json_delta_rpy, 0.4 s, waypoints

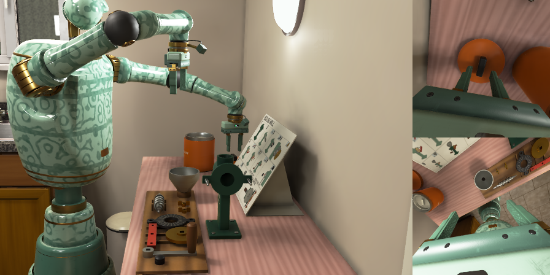R 411 18 377, 0 0 -100, 0 -100 0, 110. L 544 461 76, 0 0 -100, -90 -44 0, 40. Base. Camera 805 -1391 530, -20 96 -21, 98 21 2

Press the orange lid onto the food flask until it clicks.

{"right": {"position": {"x": 0.2, "y": 0.0, "z": -0.1}}, "left": {"position": {"x": 0.5, "y": -0.9, "z": -34.1}, "rotation": {"roll": 0.1, "pitch": 0.0, "yaw": 0.0}}, "base": {"forward": 0.0, "left": -0.1, "turn_left": 0.0}}
